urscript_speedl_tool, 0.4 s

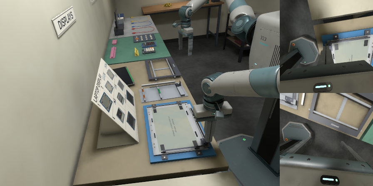R 266 523 1295, 0 100 0, -28 0 96, 128. L 215 611 550, 0 100 1, -100 0 -6, 1. Base. Camera 660, -6 55 84, 99 11 0

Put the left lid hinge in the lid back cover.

speedl(in_tool([0.000, 0.000, 0.000, 0.00, 0.00, 0.00]), a=5) # right
rq_move(0) # right
speedl(in_tool([0.004, -0.001, 0.005, 0.00, 0.00, 0.00]), a=5) # left
rq_move(255) # left
set_base([0.000, 0.000, 0.000])
